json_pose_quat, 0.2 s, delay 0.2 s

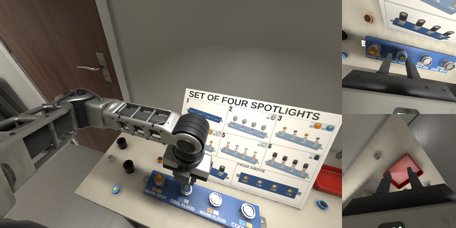R 500 -481 93, 1 0 -100, -53 -85 -1, 44. L 300 32 92, 2 0 -100, -6 -100 0, 38. Base. Camera 120 22 506, 71 20 -67, 27 -96 0
{"right": {"position": [0.500, -0.481, 0.093], "rotation": [0.002, -0.960, 0.278, -0.002], "gripper": 0.044}, "left": {"position": [0.300, 0.032, 0.092], "rotation": [0.001, -1.000, 0.028, -0.008], "gripper": 0.038}, "base": [0.000, 0.000, 0.000]}

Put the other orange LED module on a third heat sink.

{"right": {"position": [0.500, -0.480, 0.093]}, "left": {"position": [0.361, 0.105, 0.112], "rotation": [-0.001, -0.999, 0.032, -0.035], "gripper": 0.042}}
